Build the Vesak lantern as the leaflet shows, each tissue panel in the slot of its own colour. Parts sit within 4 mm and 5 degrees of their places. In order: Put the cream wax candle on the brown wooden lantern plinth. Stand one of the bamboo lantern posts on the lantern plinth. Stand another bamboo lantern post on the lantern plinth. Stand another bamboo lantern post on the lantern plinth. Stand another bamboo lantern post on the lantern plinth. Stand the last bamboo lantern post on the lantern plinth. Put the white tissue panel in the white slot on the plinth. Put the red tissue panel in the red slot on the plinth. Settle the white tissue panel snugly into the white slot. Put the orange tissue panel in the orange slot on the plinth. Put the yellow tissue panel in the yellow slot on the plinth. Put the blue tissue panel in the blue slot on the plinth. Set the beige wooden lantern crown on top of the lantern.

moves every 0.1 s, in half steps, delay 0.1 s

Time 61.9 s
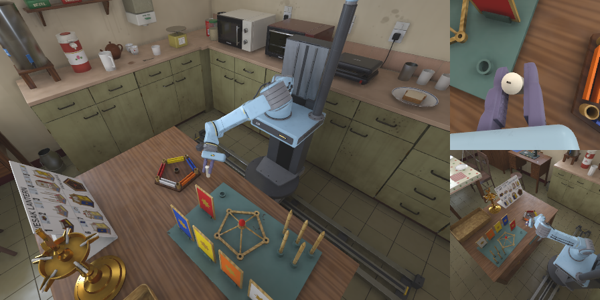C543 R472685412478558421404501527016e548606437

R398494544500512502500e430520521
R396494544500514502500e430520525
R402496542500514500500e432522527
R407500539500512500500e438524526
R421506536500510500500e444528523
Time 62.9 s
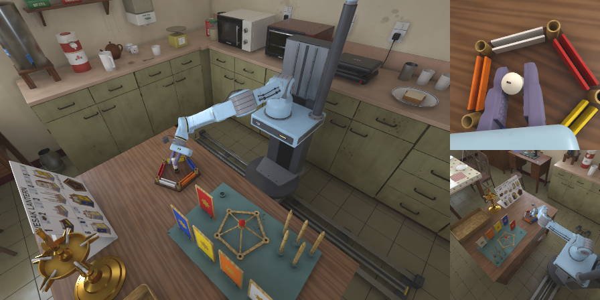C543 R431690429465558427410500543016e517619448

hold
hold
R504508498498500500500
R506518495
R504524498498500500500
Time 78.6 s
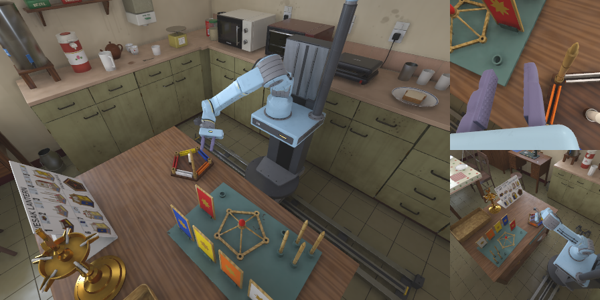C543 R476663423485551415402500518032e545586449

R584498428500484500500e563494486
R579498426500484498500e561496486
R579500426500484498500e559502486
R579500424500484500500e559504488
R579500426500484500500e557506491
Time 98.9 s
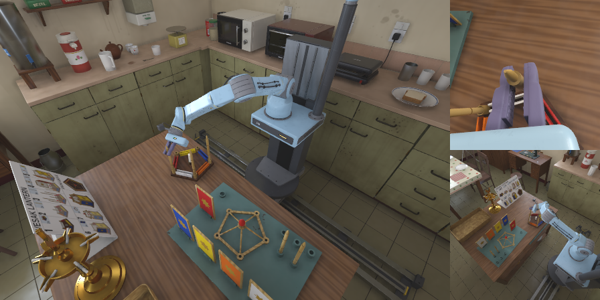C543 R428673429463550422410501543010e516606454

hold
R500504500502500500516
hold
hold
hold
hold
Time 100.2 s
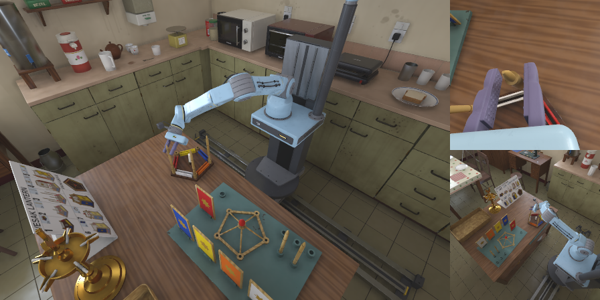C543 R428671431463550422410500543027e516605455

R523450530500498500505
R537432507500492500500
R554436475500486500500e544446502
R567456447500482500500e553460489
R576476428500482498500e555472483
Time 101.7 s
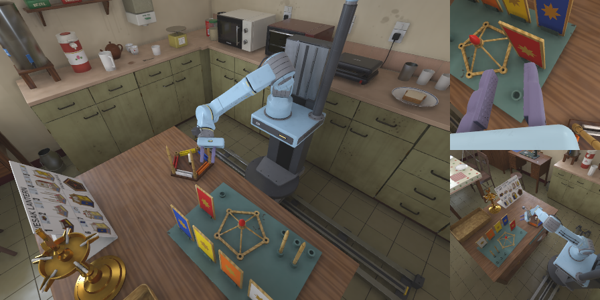C543 R479653394495550414400500506032e551585448

R578506428500484500500e541510484
R578506428500484500500e538512482
R578508428500482500500e536516482
R579510426500482500500e535520483
R578510428500482500500e533522483
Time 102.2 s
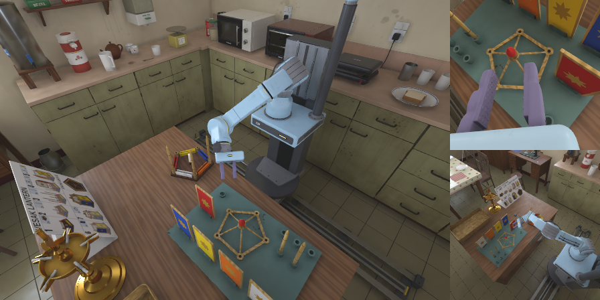C543 R501655374510551414401500489032e562588443

R576510428500484500500e528524481
R576512428500484500500e526526481
R578514428500482500500e524532482
R576514430500482500500e522534482
R576514430500484500500e518538480
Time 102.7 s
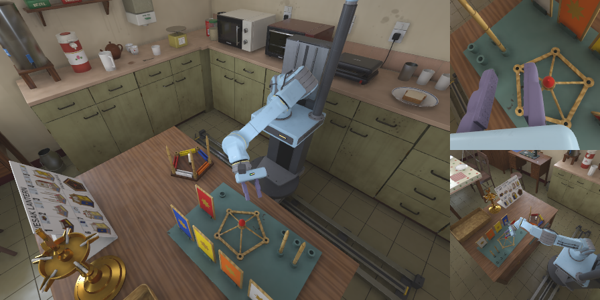C543 R522658354524551417404501473032e570595438

R574514431498484500500e516540480
R565514440498486500500e510538483
R550510455500488500500e507530487
R530504475
R513502489
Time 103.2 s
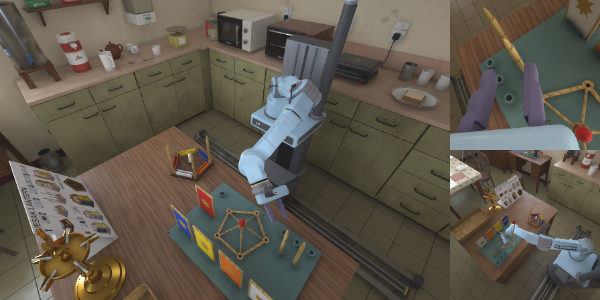C543 R540661337535551421408500460032e574605433

hold
R498500500
hold
hold
R505516491
R512534481500498498500
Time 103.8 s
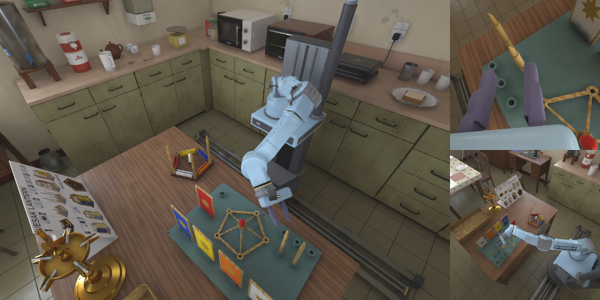C543 R542662336535551421409500459032e574606433

R519544472
R521540468
R523532470
R520524474
R511512485
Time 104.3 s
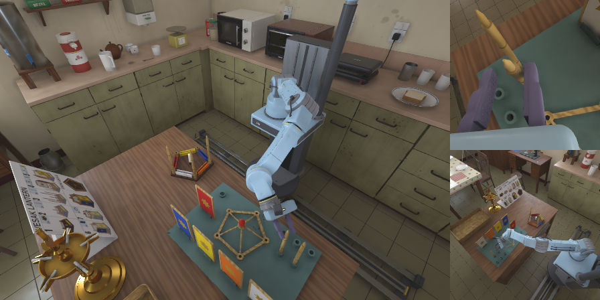C543 R547671328537551422409501458032e573616430

hold
R500500500
R502500500500500500468
hold
hold
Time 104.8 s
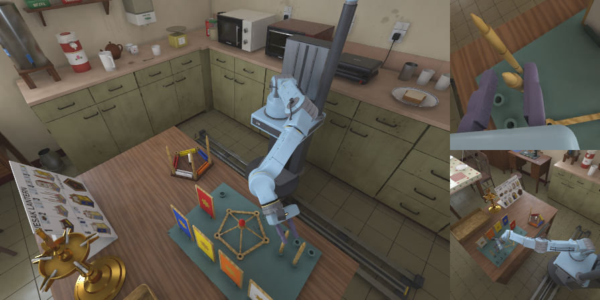C543 R548673326536551422409501458031e573618429

hold
hold
hold
hold
hold
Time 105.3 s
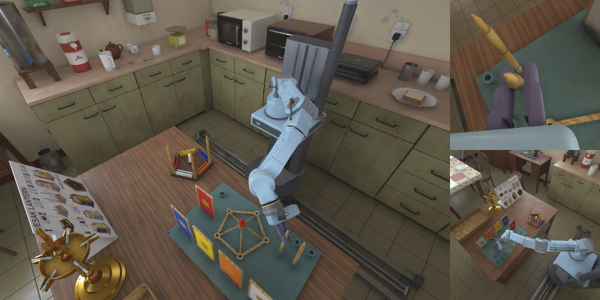C543 R548673326537551422409501458011e573618429

R498486500
R498470500
R500456500e507480505
R496450504500502500500e511474507
R478450526500506500500
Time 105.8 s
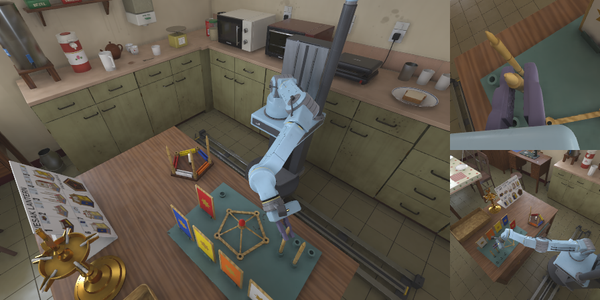C543 R548666326537550422409501458011e573615430

R457456550500510500500
R440468570500514500500
R433482579500518500500e506442524
R431488581500518500500e504450524
R429488581502518500500e494454523
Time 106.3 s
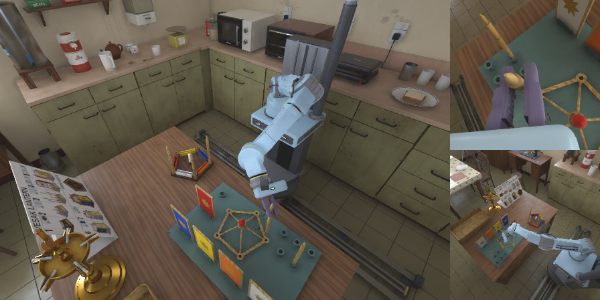C543 R534657343526550418405501470011e575600435

R429488581502518502500e488456523
R430488583500518502500e484458524
R430488583500518500500e482464522
R429488581500518500500e478468520
R431488581502516500500e476470520
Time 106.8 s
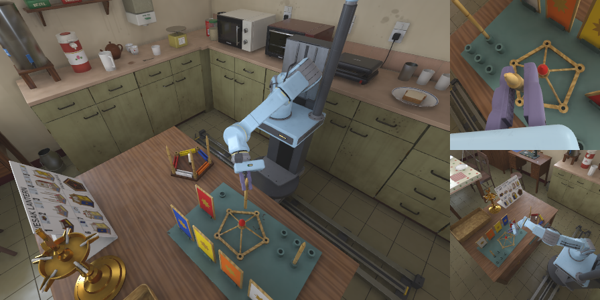C543 R515654366512550414401501487011e572588442

R431488581502516500500
R430488583500518500500
R429488581500518500500
R431488581500518500500e470480519
R430488583500518500500e468484519
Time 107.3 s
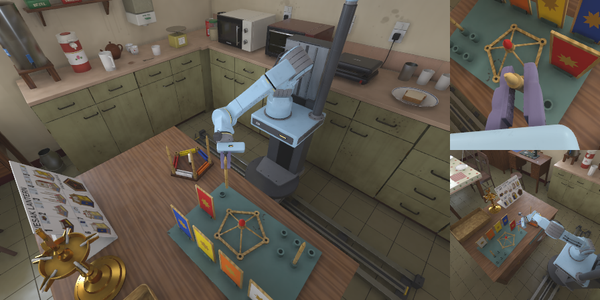C543 R496650388498551414400501503011e564580448

R430488583500518500500e464484522
R430488583500518500500e462484522
R430488583502518500500e460488522
R429488581500518500500e460490522
R429490581500518500500e458494520
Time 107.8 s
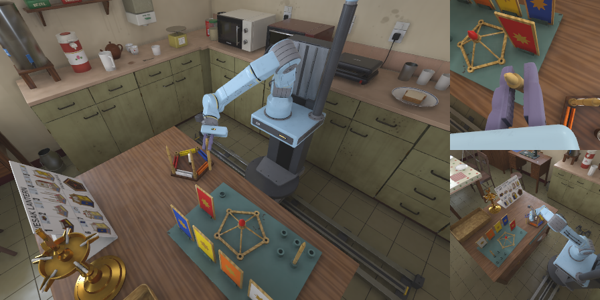C543 R477647411483551416402501520011e554576454

R430492583500518500500e456496520
R428492583500518500500e452498521
R427494581500518500500e450502519
R425498579502518500500e450508519
R425500579502518500500e448512519
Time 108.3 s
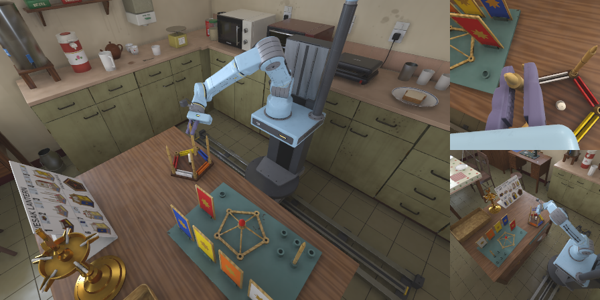C543 R457645433469551420407501536011e542575460

R423504580500520500500e443518517
R423510576500520500500e441524514
R422528564500518500500e438538508
R423542554500518500500e436552504
R437554538500516500500e445554497
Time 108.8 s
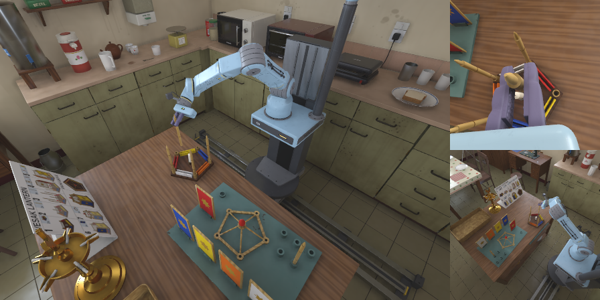C543 R436649453456551426415501552011e526581464

R456556524500510502500e457550494
R475552512500506502500e467544493
R488546505e479534494
R498526500
hold
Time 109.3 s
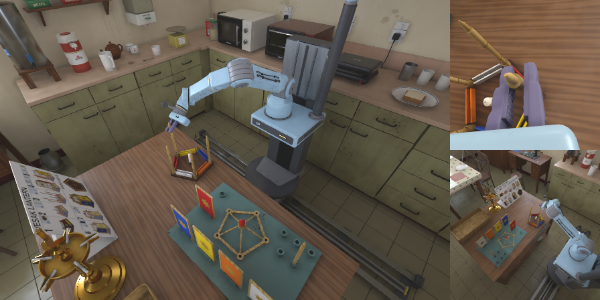C543 R427663458450551430418501558011e515594463

R500500502
hold
R500502500
R500508498
R500516498
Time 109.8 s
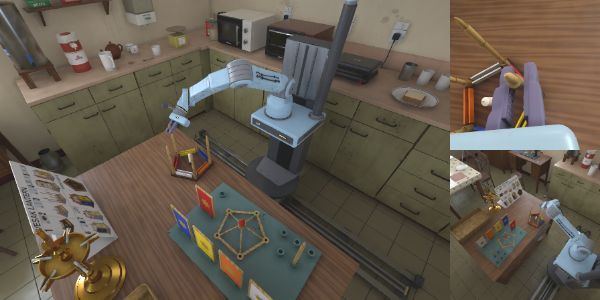C543 R427663458450551430419501558011e514595463

R500522500
R500524500
R500526500
R500524500
R500522500
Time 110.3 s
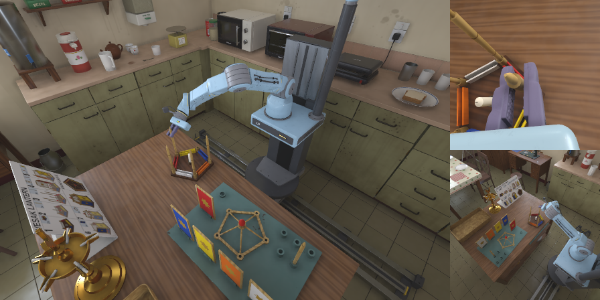C543 R427670458450551430419501558011e512598462

R500520498
R500514498
hold
hold
R500502500500502498500
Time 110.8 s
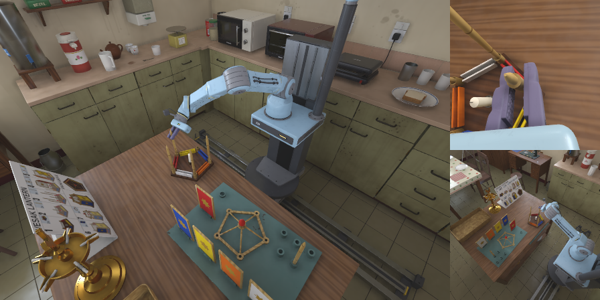C543 R427673458450551430419501558011e511601462

hold
R500502500500500500500
hold
hold
R500502498500500500516
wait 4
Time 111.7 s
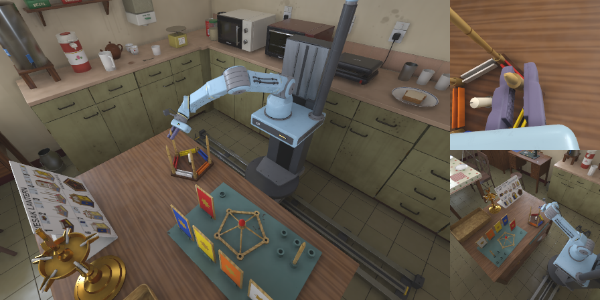C543 R427673458450551430419501559011e511601462

hold
R500500500
hold
R498500502
R497498506
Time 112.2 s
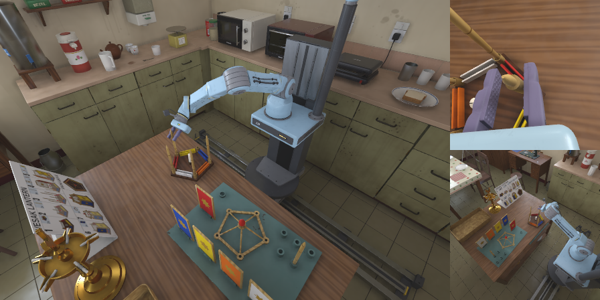C543 R427673458450551430419501559027e511601461

R499492512
R506484518e503488506
R515474527e505478510
R521466534e507466515
R535456525500498500500
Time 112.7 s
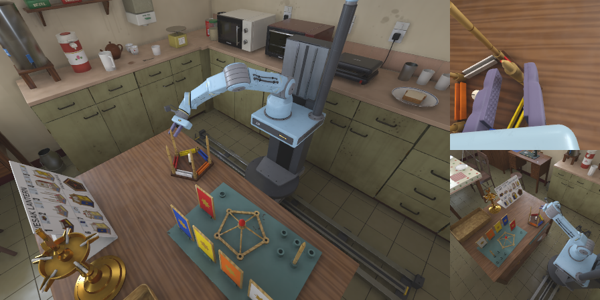C543 R428669463450551430419501558027e511598463

R556450497500492500500
R571450467500488500500
R575458447500488498500
R576468432502488500505e574460477
R575476427502486500500e572472475
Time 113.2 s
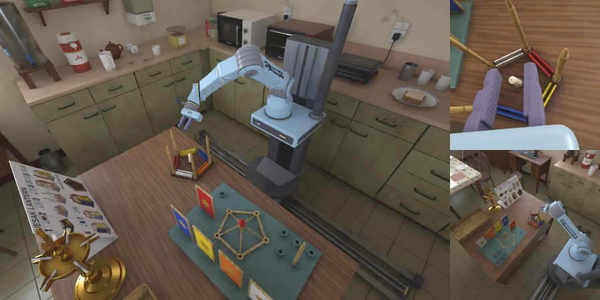C543 R445656457456551426414501552027e523583464

R573484423500486500500e568476477
R571490421500486500500e564482480
R569496419500486500500e562488478
R567500419500486500500e558494476
R566502417500486500500e556498477
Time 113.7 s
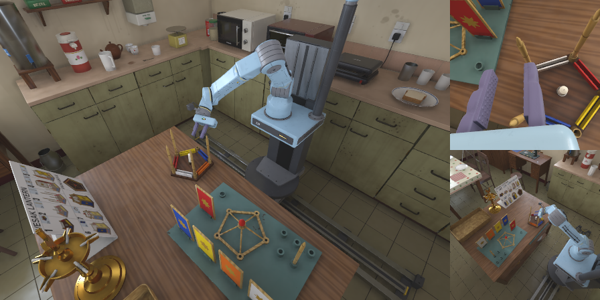C543 R465653435466551421408500540032e542577458

R566506417500486500500e554504479
R564510416500486500500e552508477
R562510416500486498500e550512477
R562512416500486500500
R562514416500486500500
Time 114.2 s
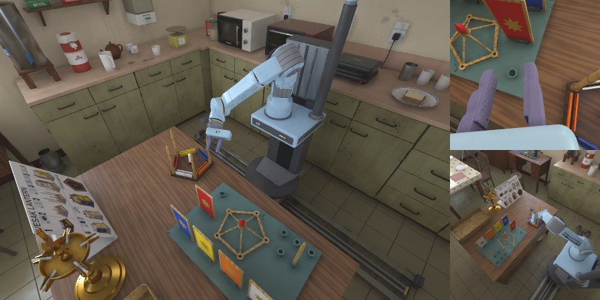C543 R483655412477552417404501528032e557578451

R562514414500488500500
R560516414500488500500
R560518416500486500500e540526476
R558516418500486500500e538528476
R551516429500488500500e530524481
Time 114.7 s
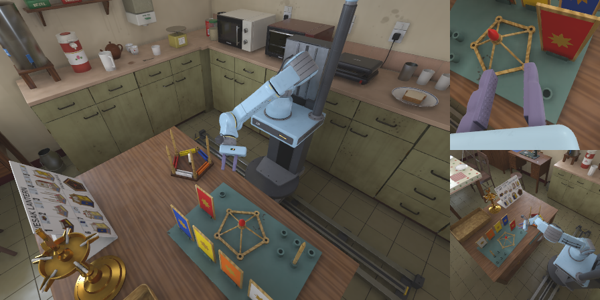C543 R499660389487552415401501515032e569583445

R537510446498492500500e521518486
R523506468
R511502487500498500500
hold
hold
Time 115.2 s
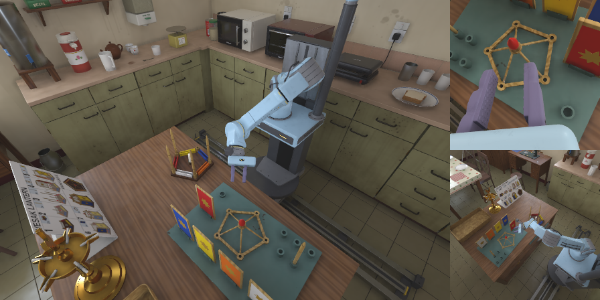C543 R507662379492552415401501510032e574588442

hold
B500503500
B500511500
B500522500
B500534500
B500544500
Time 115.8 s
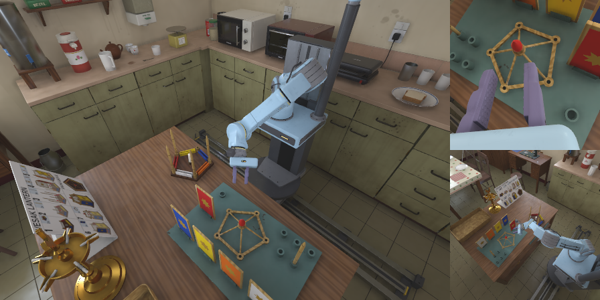C543 R510662376492551415400501510032e577588439

B500553500
B500558500
B500561500
B500562500
B500560500
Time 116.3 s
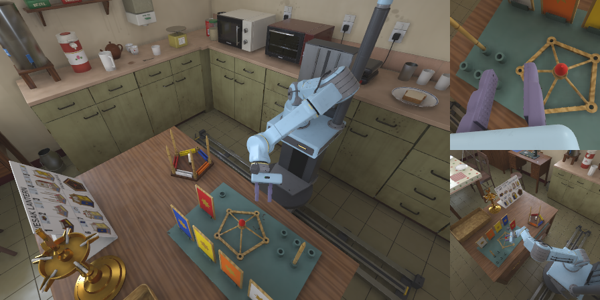C543 R530662355492552415400501510032e597588418

B500557500
B500552500
B500544500
R498500502 B500535500
B500524500
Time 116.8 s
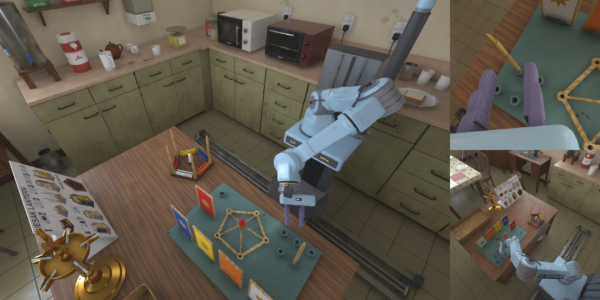C543 R551662333492552415401501510032e618588396

B500512500
hold
hold
hold
hold
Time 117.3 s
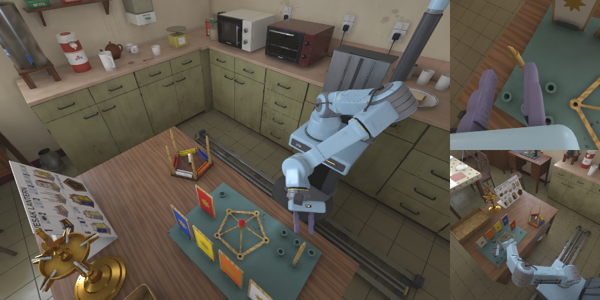C543 R555662329492552415401501510032e623588392

R500502498
R501516490
R504534478
R505542465
R502540460
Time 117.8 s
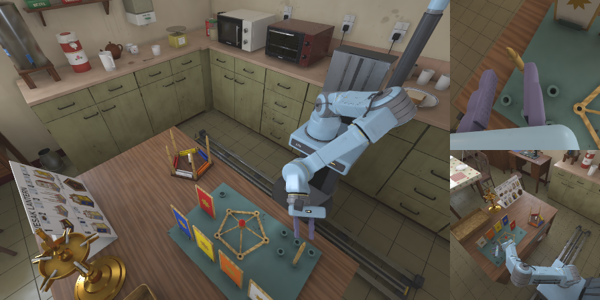C543 R556667325492552415400501510032e623591390

R502532462
R505524467
R502512482
hold
hold
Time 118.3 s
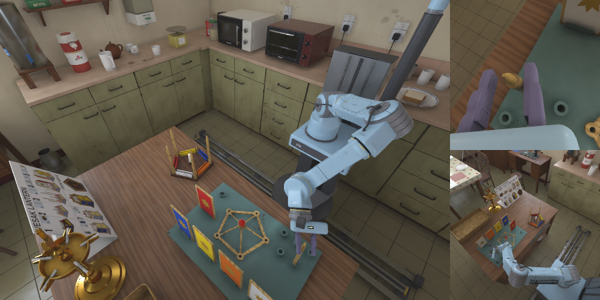C543 R557673317492552415401501510032e622599385

R500500502500500500468
hold
hold
hold
hold
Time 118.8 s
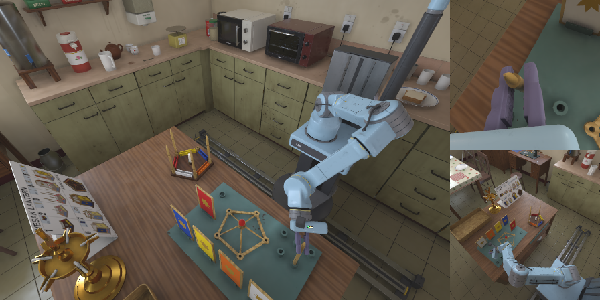C543 R557673317492552415401501510011e622599385

hold
hold
hold
R500486500
R500470500
R500456500e509474513
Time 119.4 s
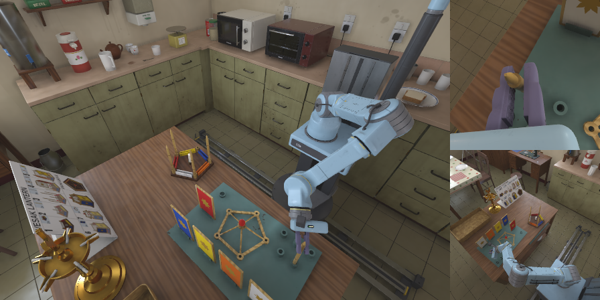C543 R557671317492552415401501510010e622598386

R496452504500502500500
R478454524500506500500
R455460551500508500500
R438474570500512500500
R431488579500514500500e467480513
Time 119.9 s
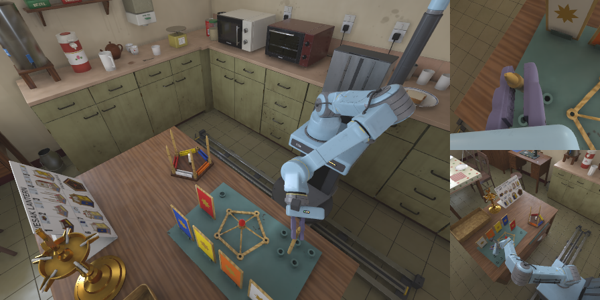C543 R550660325488552415401501515010e621589391

R429492581500514500500e465486511
R427492581500514500500e459488512
R427494581500516500500
R427494581500516500500
R427494581500514500500
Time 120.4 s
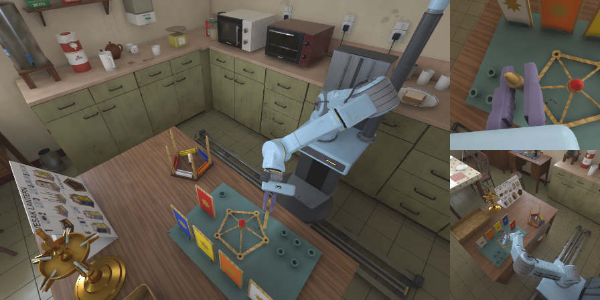C543 R530657347476551418404501529010e611585395

R428494583500514500500e451494517
R429494581500514500500e453498515
R430494583500516500500e450498519
R430492583500516500500e448498521
R430492583500514500500e446500521
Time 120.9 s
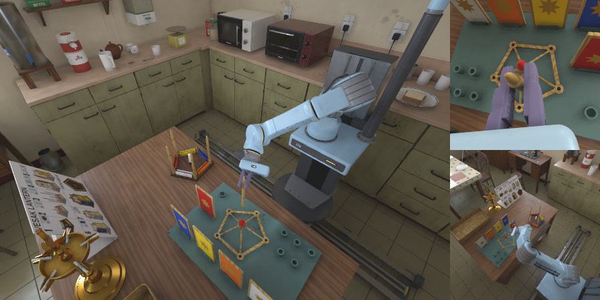C543 R511656370465551422409501542010e597583400

R432494583502514500500
R434496585500516500500
R434496587500516500500
R434496589500514500500e444508527
R436496588500514500500e446512527
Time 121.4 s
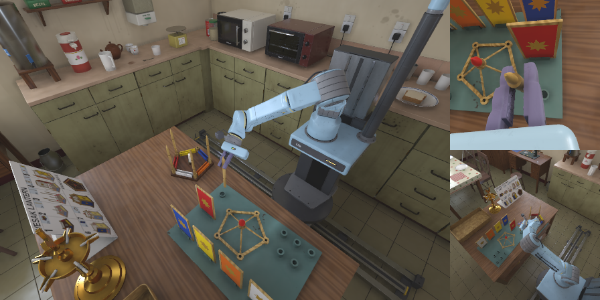C543 R492654394454552428416501554010e582583407

R438498590500516500500e447510531
R440498592500516500500e447510533
R442498592500516500500e447512535
R443500594500516500500e447514537
R445500596500514500500e447514539
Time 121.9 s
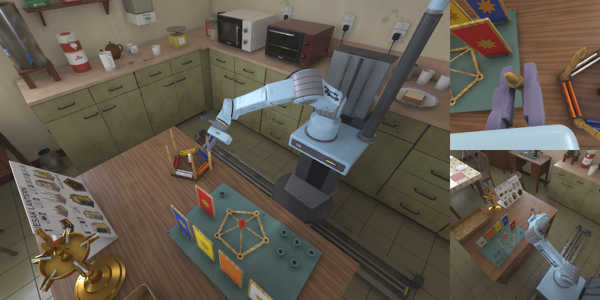C543 R475654419444552435425501566010e567586415

R449502595500514502500e450516541
R453502597500516502500e452516543
R457502599500516500500e454516545
R459504600500514500500e454518547
R462508602500514500500e454522549
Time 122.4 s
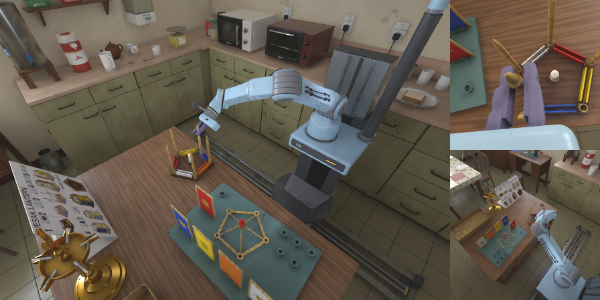C543 R462654446435551443435501576010e553590427

R465510598500514500500
R472516583500512500500
R478524564500510500500
R488534539
R496538520500504500500
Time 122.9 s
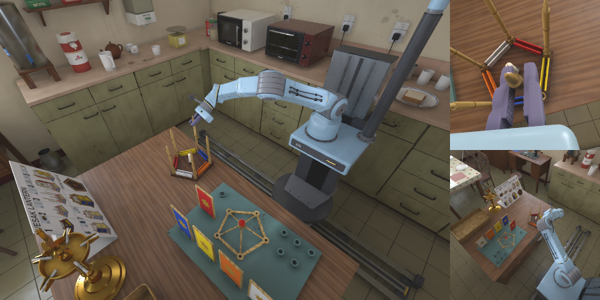C543 R454659468430551451443501582010e542596440

R499524506
hold
R500500500
hold
R500502500
R500508500
R498516500502500500500
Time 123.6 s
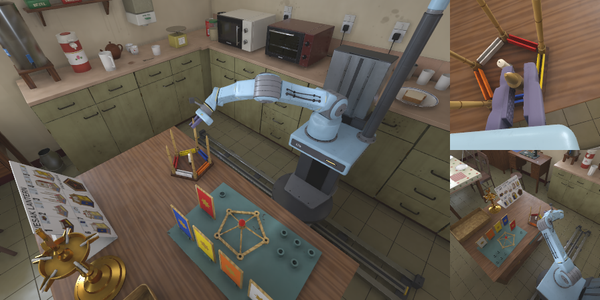C543 R454663469429551452444501583010e540600441

R498522500e493520495
R500524500
R502526500
R500524500
R500522500
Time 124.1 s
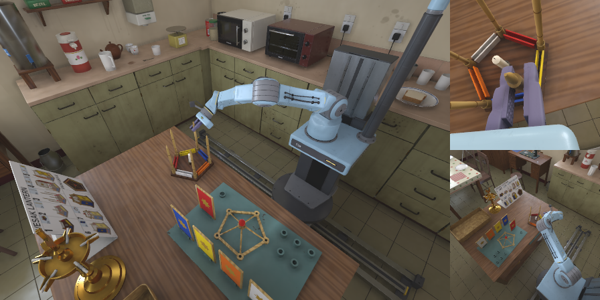C543 R454668469429552452444500583010e538604440

R500520500
R500512500
hold
hold
hold
R500502498500500500516
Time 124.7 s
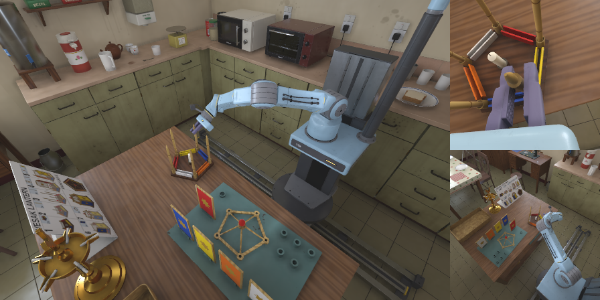C543 R454673470429551452444501583010e537606441

hold
hold
R500500500
hold
hold
R498498502
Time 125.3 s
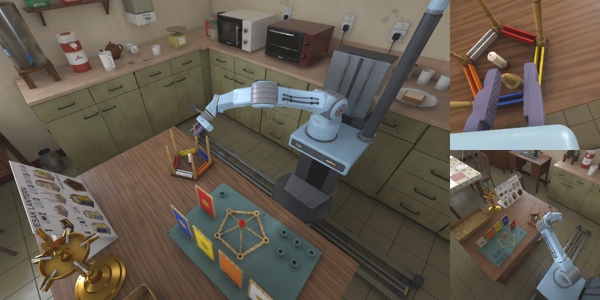C543 R454673469429551452444501583027e537606441

R499496506
R503492512
R511484515
R522474518
R533466525e511468509
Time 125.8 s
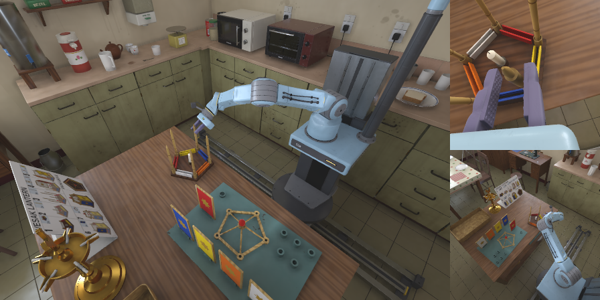C543 R455670472429551452444500583027e537605442

R548470518500496498500e516462504
R570482495502490498500
R582498470504486498519
R582514450504484498500
R572526435504484496500e529480465
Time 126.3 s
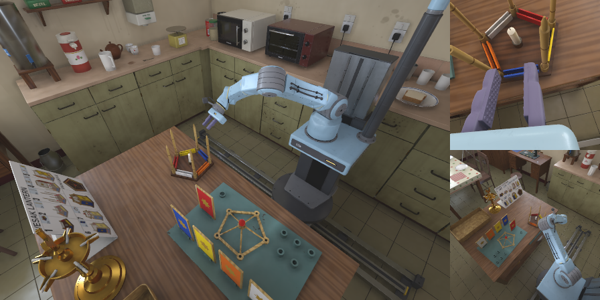C543 R472666471433553448438500579032e543593442

R565528423504482496500e528490455
R556530414504482496500
R546530411504482496500
R540530410504484496500
R535530408504484498500
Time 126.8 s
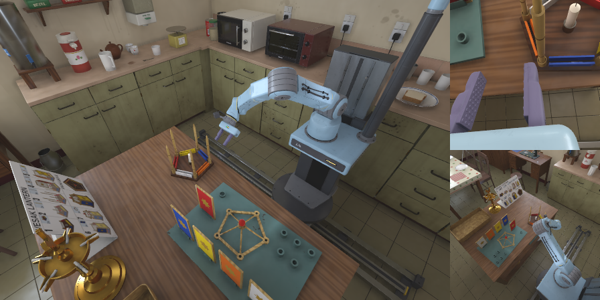C543 R488673449444557440426499568046e551590431

R529530407504484498500e531518445
R521530406504484496500e531522445
R515528404504482496500e529522449
R507528405504482496500
R497526406504484498500
